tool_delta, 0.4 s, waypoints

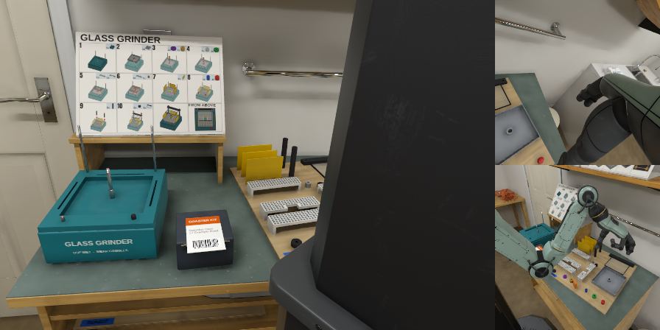R 468 138 758, 0 100 0, 72 0 70, 115, tips 19 -13 147, 30 125 149, 8 126 150, -13 48 80. Base. Camera 509, 2 44 90, 100 -5 0

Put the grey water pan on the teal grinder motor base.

R500499500500500500500t500500500i499500500m500500500r500500500 B500500609
